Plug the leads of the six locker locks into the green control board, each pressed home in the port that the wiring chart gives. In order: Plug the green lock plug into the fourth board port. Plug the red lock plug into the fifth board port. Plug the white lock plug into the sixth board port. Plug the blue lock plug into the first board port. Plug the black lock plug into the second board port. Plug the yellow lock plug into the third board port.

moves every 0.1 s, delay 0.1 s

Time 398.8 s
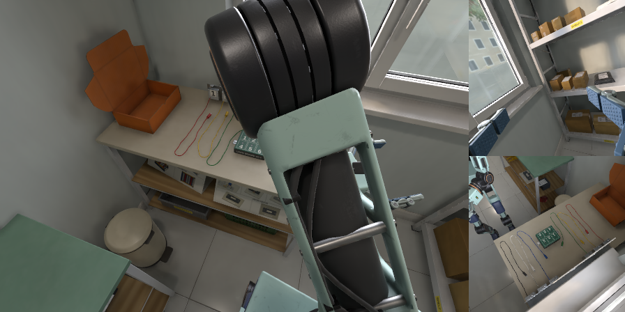C552 R596608324598507518517510402138e505521289

hold
B501502503
B502507511
B504513521
B505519531
B507525540
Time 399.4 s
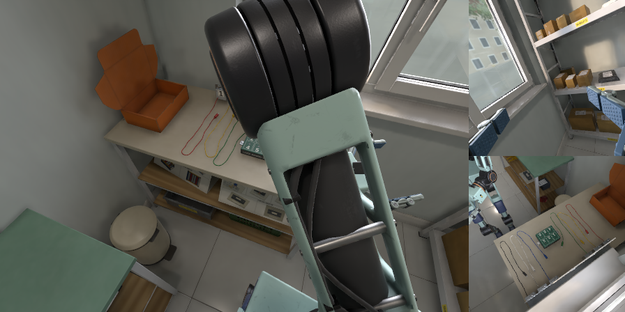C552 R596608325598507518517510402138e506521288

B508530548
B509533553
B509534556
B509535557
B509534555
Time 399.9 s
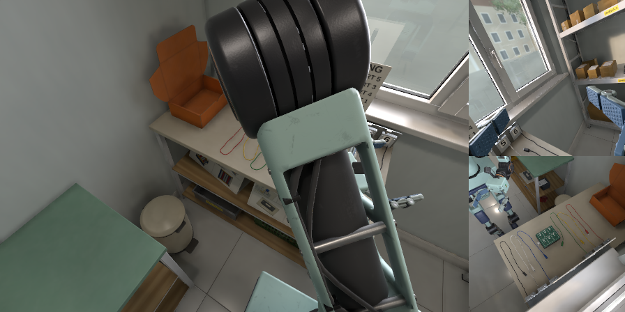C552 R596608324598507518517510402138e505521288

B508532552
B507528546
B506525540
B505519531
B504512520
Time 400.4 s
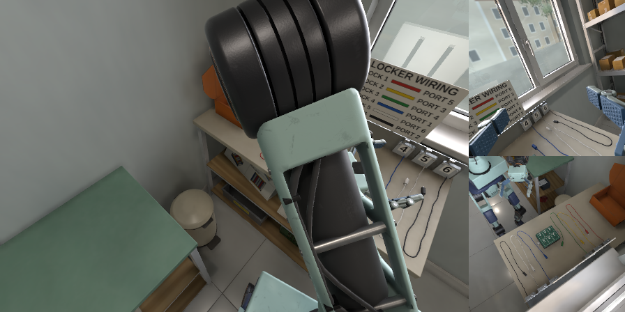C552 R596608324598507517517510402138e506521288

B502506510
hold
hold
hold
hold
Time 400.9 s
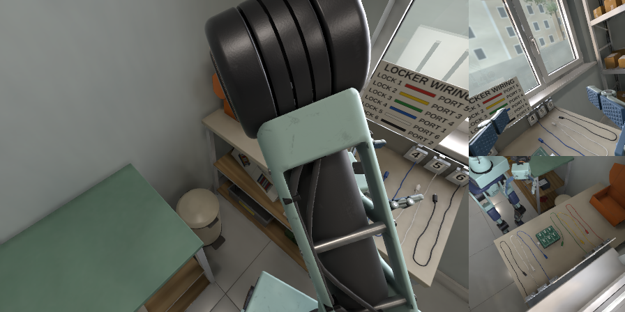C552 R596608324598507517517510402138e505521289

R502505506500500500460
R505511514500500501460
R508521527499500503460
R511528537499500505460
R514532543499501508460
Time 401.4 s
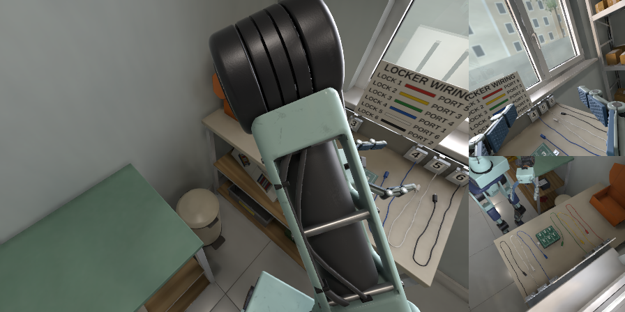C552 R598613331598509517516510402115e505526294

R514533546498501512460
R514533547497501516460
R514532547497501518468
R514532547496500520500
R514532547496500522500
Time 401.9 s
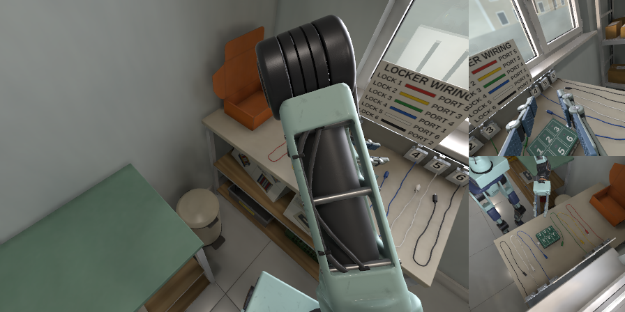C552 R607632357593534512510509401039e516534307

R515532547497501524500
R515532546497501525500
R516533545496501525500
R516534543496501525500
R516537541497501524500
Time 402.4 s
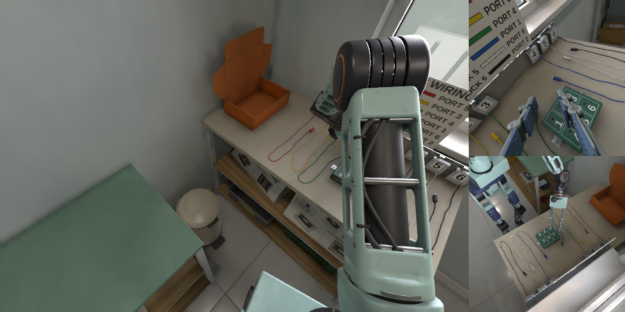C552 R616650381571570504502504400039e543541315

R516539538497501522500
R514540529498500517500
R511537521500500511500
R507528512501499506500
R503518505501499502500
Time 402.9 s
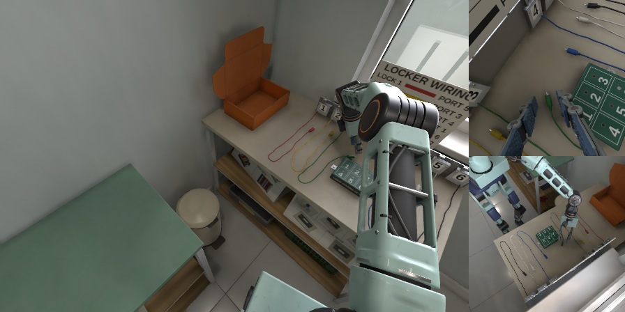C552 R624670396546589499499499400039e568568321

R501508502
R500502501
hold
hold
R501503498500501501481
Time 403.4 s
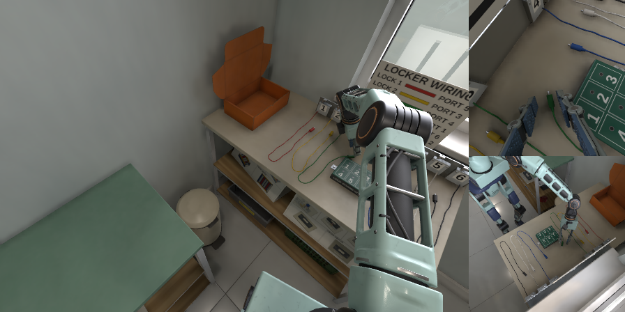C552 R624673397545589500500500400039e570572322

R502507497500503503500
R502509497500502504500
R501510499500501505500
R501511500500500504500
R501513500500500503500
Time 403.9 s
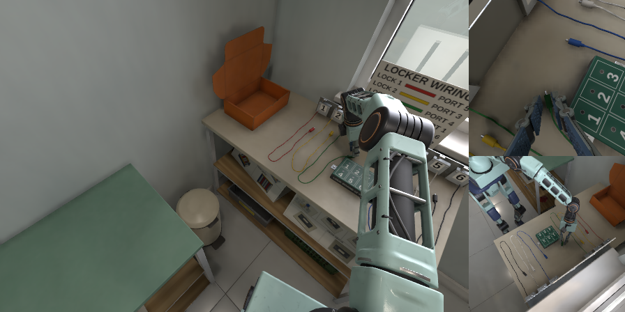C552 R625677396541591499497500400020e572576321

R500512500500500502500
R500509501
R499507503500500498500
R498504505500500496500
R498502505500500492500
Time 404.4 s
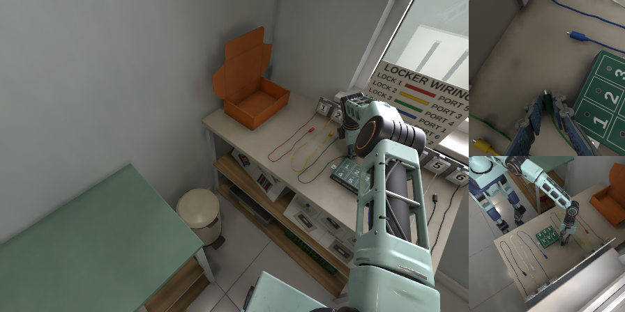C552 R625682397539592498497500400020e573582322

R498501505500500487500
R496501506500499484500
R496501506500500483500
R497501504500500483500
R497501503500500484500
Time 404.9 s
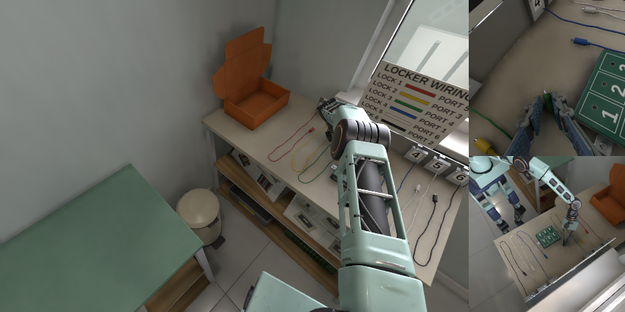C552 R624683400561579498497500400020e562586326

R497500502500500489500
R499500501
hold
hold
hold
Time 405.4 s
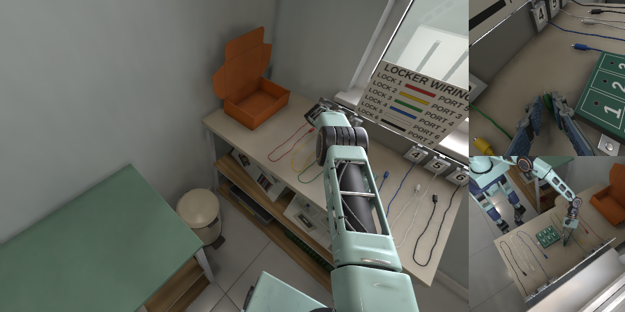C552 R623683401571571498497500400020e555591327

hold
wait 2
R498501500500500499500
R497503499500500498500
R498505499
R500500500
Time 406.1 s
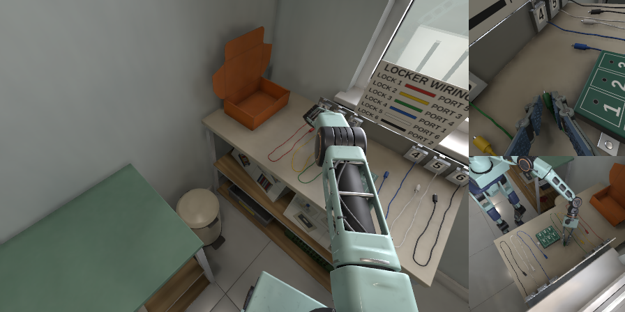C552 R622684401572570498497500400020e554592328

hold
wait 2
R500500500
hold
R500500500500500500479
hold
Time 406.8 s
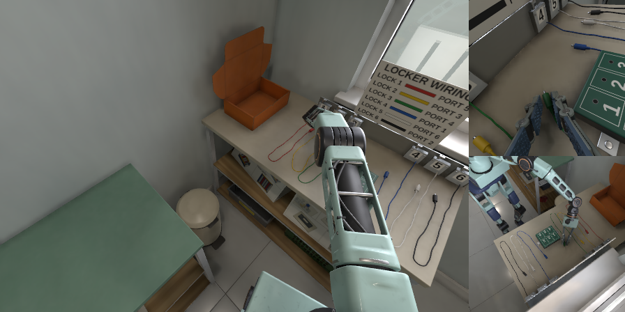C552 R622684400572569498497500400020e554592328

hold
hold
hold
hold
R499492499
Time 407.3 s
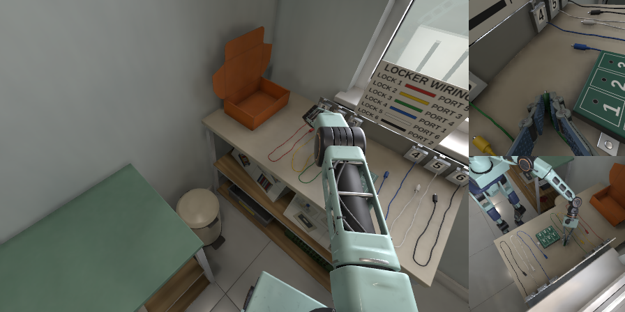C552 R622684400572569498497500400012e554592328

R499482498501500501500
R498467495507502503500
R497458491514505506500
R494457485522509511500
R492461480527513516500
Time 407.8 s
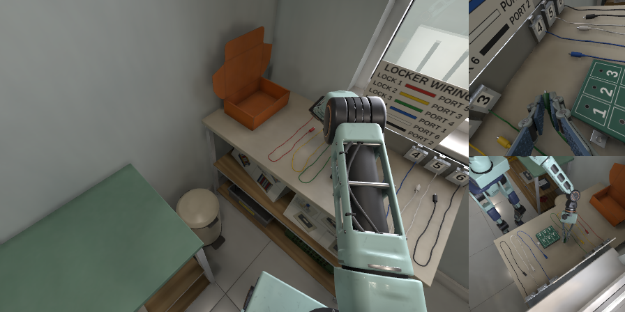C552 R621669398568573507492516402012e552571326

R492470477528517519500
R492477478528519522500
R492483478527521524500
R492486478525522525500
R491491478524523525500
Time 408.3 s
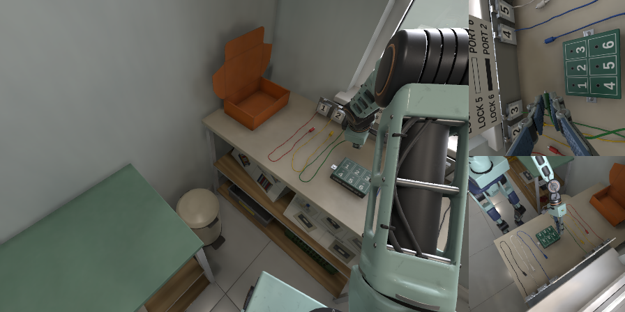C552 R616654386544584532449552432012e555536310

R490496478523523525500
R490501478523523527500
R491506478523522529500
R492513479521520530500e561502466
R492518480519518531500e569514465
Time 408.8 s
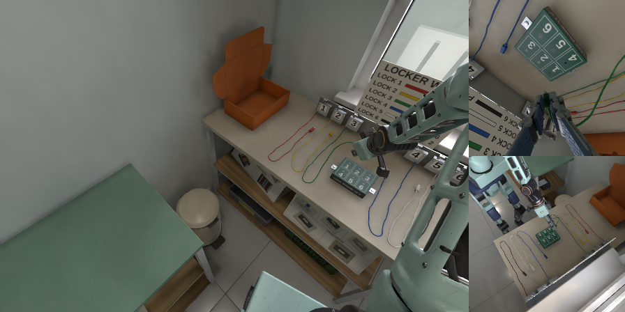C552 R611653376524581553411540479012e569525294

R492526484515514527500e565525472
R494532488511510522500e555533482
R496529494506506513500e535529494
R498521497502502505500e517519502
R499511499
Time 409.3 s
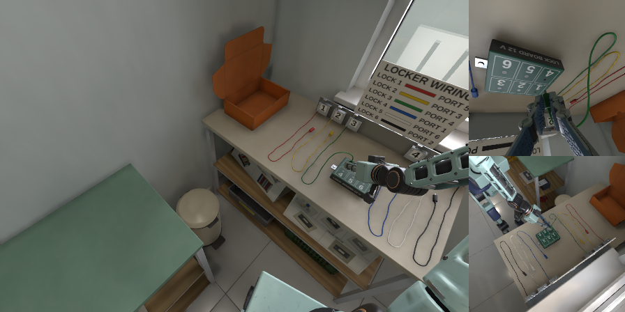C552 R607667368506572569400500509012e596536283

hold
hold
hold
R499504502
R499508503
R499508503
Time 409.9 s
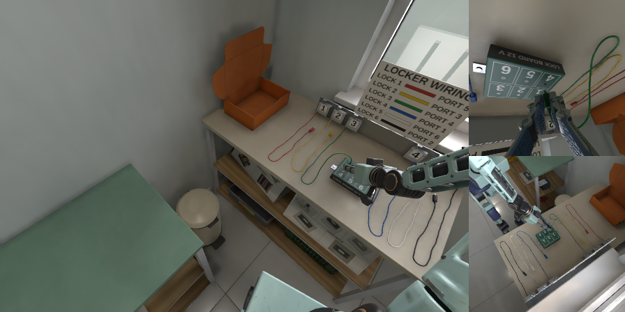C552 R607669368506572569400500509012e598539284

R499506501
R500506500
R500507499
R500507499
R500507499499500500500
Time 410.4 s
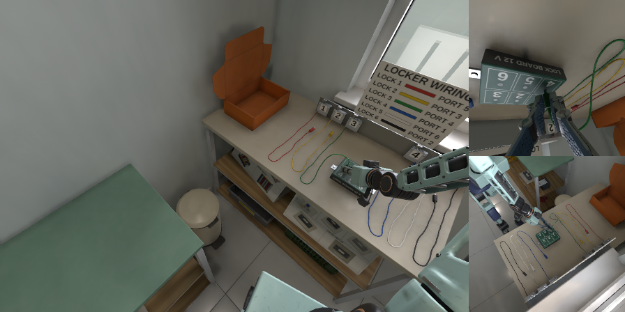C552 R607673369506572569400500508012e599542286

R500509498
R500511498
R499514497
R499516497
R499513497
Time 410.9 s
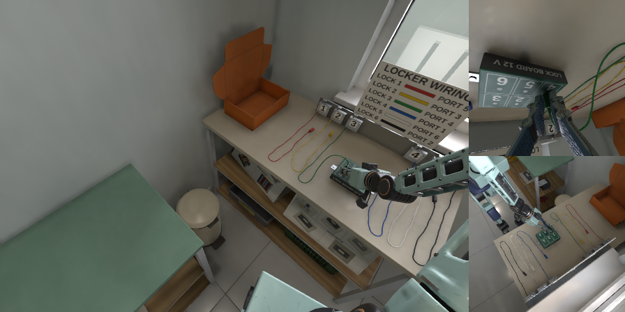C552 R607676369506571570400500508012e600544288

R499511497
R500505499
R500499500
R500498500
hold
